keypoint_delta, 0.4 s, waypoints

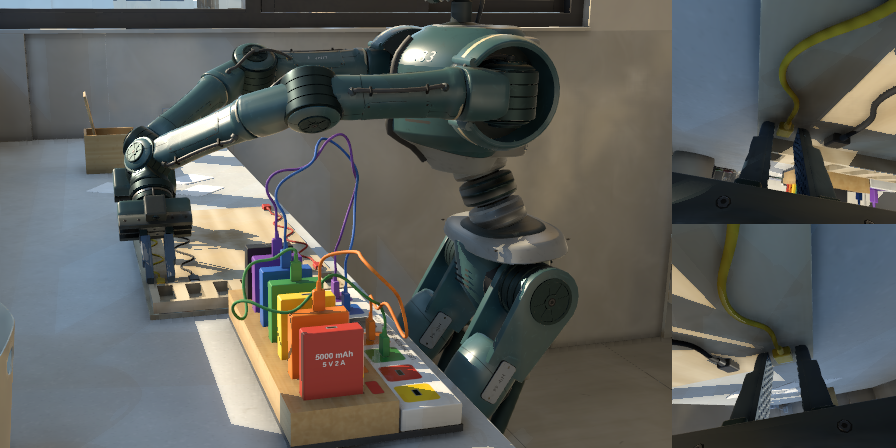R -370 407 1678, -19 71 67, -96 0 -27, 23. L -263 407 1286, 19 71 -68, 97 -1 26, 20. Base. Camera 431, 0 25 97, 100 -1 0

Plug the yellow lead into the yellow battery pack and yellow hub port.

R500500500478500493522500506 L500500500481500495519500505
